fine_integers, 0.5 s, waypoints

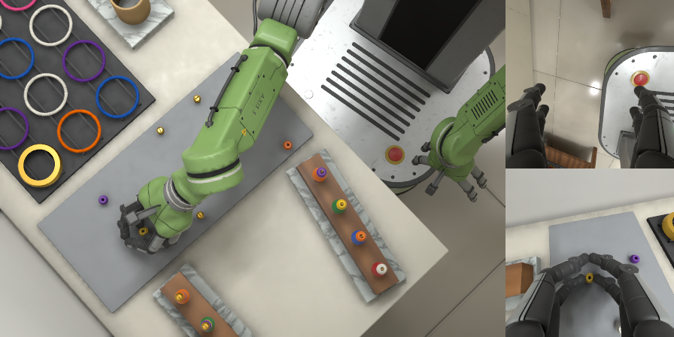R 637 -173 816, 59 -24 -77, -38 -92 0, 0, tips 18 -7 146, 18 6 146, -18 12 147, -18 -14 147. L 140 239 393, -2 20 -98, 0 -98 -20, 126, tips 18 74 147, 18 -74 147, -18 -74 147, -18 74 147. Base. Camera 589 38 2146, -11 -9 -99, -59 81 0
63737,-17283,81571,27827,-5553,10076,0,1842,-710,14612,1842,574,14645,-1842,1244,14661,-1842,-1447,14669,13972,23946,39268,-29357,-38,275,12610,1842,7400,14657,1842,-7407,14654,-1842,-7406,14654,-1842,7407,14654,0,0,0

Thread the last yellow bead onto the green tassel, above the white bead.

62477,-14907,84051,27884,-5448,10106,0,1842,-435,14475,1842,65,14430,-1842,594,14460,-1842,-881,14477,14008,23887,39336,-29356,-38,270,12610,1842,7401,14657,1842,-7409,14653,-1842,-7408,14653,-1842,7409,14653,-13,26,-1
